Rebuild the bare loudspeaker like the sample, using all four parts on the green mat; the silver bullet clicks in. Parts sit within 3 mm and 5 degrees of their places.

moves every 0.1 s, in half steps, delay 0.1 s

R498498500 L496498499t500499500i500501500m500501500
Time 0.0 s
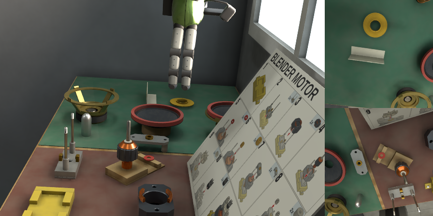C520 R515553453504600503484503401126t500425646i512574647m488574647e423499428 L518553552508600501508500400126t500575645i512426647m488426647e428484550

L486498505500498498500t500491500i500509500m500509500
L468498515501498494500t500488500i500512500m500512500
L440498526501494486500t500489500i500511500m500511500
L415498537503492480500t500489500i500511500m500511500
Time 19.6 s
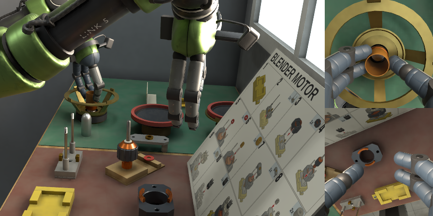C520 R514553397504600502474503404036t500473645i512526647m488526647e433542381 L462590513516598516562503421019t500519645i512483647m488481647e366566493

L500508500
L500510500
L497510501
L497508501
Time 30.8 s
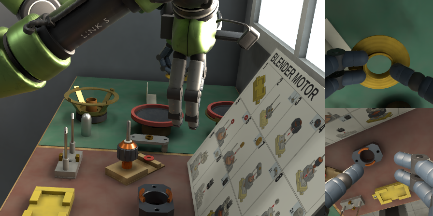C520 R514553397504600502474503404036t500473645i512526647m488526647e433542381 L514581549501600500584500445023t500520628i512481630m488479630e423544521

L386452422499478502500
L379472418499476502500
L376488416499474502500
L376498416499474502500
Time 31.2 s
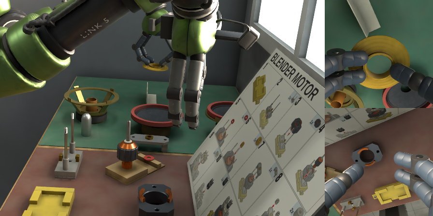C520 R514553397504600502474503404036t500473645i512526647m488526647e433542381 L498575538501600501589500454023t500520628i512481630m488479630e412553514

L376508416499474502500
L376516416499476502500
L381524419499478502500
L386534425499480502500
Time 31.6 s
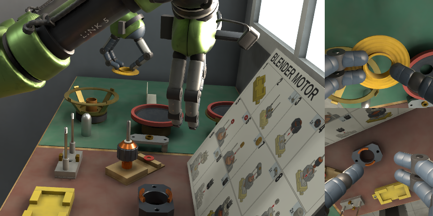C520 R514553397504600502474503404036t500473645i512526647m488526647e433542381 L477577523500600500595500469023t500520628i512481630m488479630e389564502

L403540436500484500500
L425542451
L450534467
L472520481
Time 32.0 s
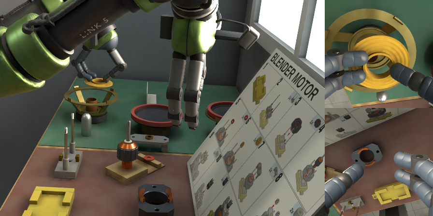C520 R514553397504600502474503404036t500473645i512526647m488526647e433542381 L464583515500600500597500475023t500520628i512481630m488479630e375566496

L487510491499500502500
hold
hold
L497498501
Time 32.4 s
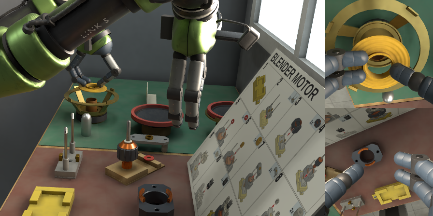C520 R514553397504600502474503404036t500473645i512526647m488526647e433542381 L462585514500600500597500475023t500520628i512481630m488479630e371566494

hold
L497504501499500497500
L494514501500500493500
L493524503501500491500
L492530502
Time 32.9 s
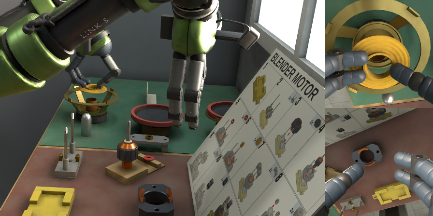C520 R514553397504600502474503404036t500473645i512526647m488526647e433542381 L462587514502600500597498475023t500520628i512481630m488479630e368566493

L494526501502500494500
hold
L497508501
hold
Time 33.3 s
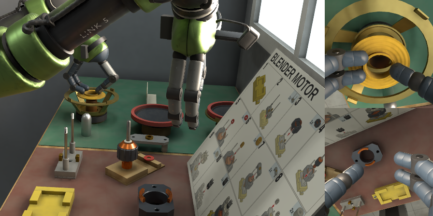C520 R514553397504600502474503404036t500473645i512526647m488526647e433542381 L461590514505600501597496475023t500520628i512481630m488479630e365566492

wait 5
L499500502
hold
hold
L500498500
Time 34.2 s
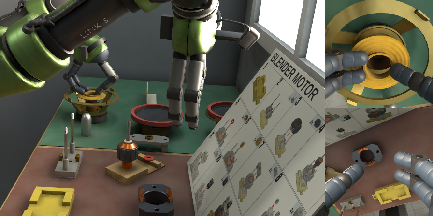C520 R514553397504600502474503404036t500473645i512526647m488526647e433542381 L461590514505600501597496475023t500520628i512481630m488479630e365566492

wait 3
L498500499
L497500498
L497502498
L497504498
L498508499
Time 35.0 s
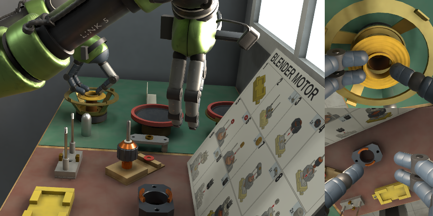C520 R514553397504600502474503404036t500473645i512526647m488526647e433542381 L461591514505600501597496475023t500520628i512481630m488479630e365566492

L498510499
L498516499
L497518501
L497522501
